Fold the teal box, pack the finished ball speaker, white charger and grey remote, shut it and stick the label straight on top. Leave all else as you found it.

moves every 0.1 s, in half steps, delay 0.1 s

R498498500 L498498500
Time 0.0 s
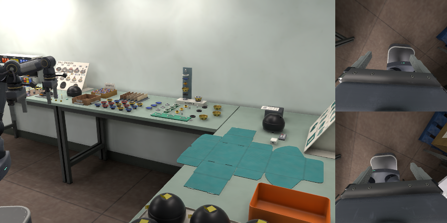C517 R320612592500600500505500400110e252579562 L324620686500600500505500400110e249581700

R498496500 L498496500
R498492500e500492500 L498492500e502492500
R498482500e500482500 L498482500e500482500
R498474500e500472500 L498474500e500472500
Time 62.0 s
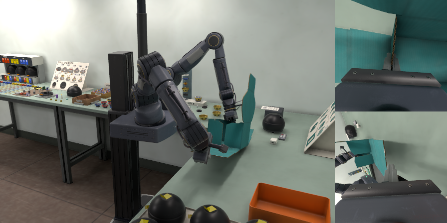C517 R538635522529567568473574438000e483545529 L595659646522589459462469413002e564532681

R525514562
R525496562
R518492544
R510494524
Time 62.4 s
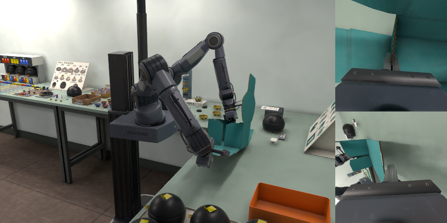C517 R543642533530567568474574438000e486545529 L595659646522588459462469413002e564532681

hold
hold
hold
hold
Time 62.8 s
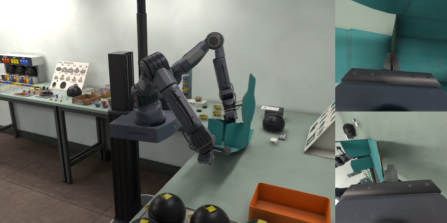C517 R544641536530567568474574438000e486544530 L595659646522588459462469413002e564532681

hold
R500500500
hold
hold
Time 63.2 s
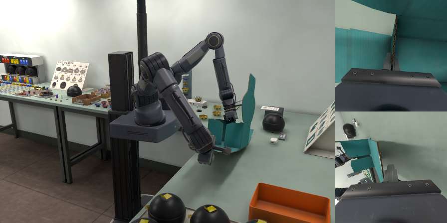C517 R544641536530567568474574438000e486544530 L595659646522588459462469413002e564532681

hold
R498484500507500497521
R500470500513500494540
R504464511518500493540
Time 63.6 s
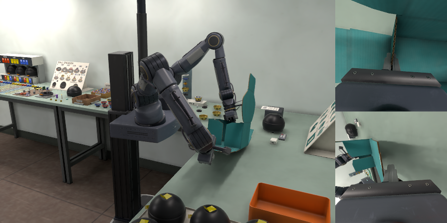C517 R544639535530564570475576441000e486544530 L595659646522588459462468413002e564532681

R509466528520500492540
R519482548520500490540
R526498564518500491540
R529506571511500494540
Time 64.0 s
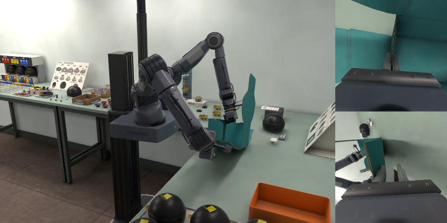C517 R547634543534552579480586452039e484545528 L595659646522588458462468413002e564532681

R531506573507500497540
R529506571504498499540
R530506569502500498535 L501504496502500500500
R528508568500500500500 L499504494507502497500
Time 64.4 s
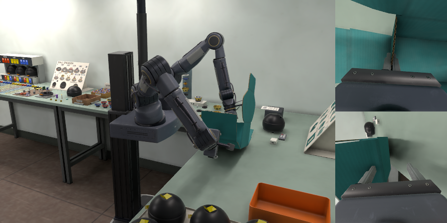C517 R553636557535547581482589457097e487547528 L595659646522588458463468413002e564532681

R526508566 L498504491513500494500
R524510564 L496504491522500492500
R523512559496500501500 L496504491520502492500
R524512556489500504500 L496506491518502493500
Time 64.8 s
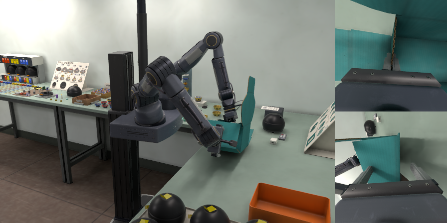C517 R559638570535547581482588457110e491548529 L595659644525591466462478410002e561531675

R524512556487500506500 L496506491518502493500
R523502559487500506500 L496506491520500492500
R524490566487498506500 L494506489529500489500
R522486563484498507500 L496508489529500489500
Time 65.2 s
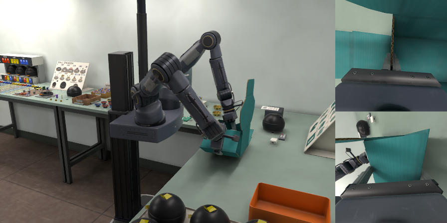C517 R563641579534558575477582447110e496545532 L594658643529592474460487409004e556530665

R521484561485496505490 L494510491526500493500
R514488541487498506500 L497510493522500494500
R506494513489500506500
R501498504493500503500
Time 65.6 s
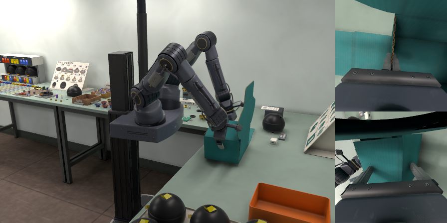C517 R566639588529567568474574438110e502537541 L593658642533593482460496408002e548530654

hold
R500498502
hold
hold
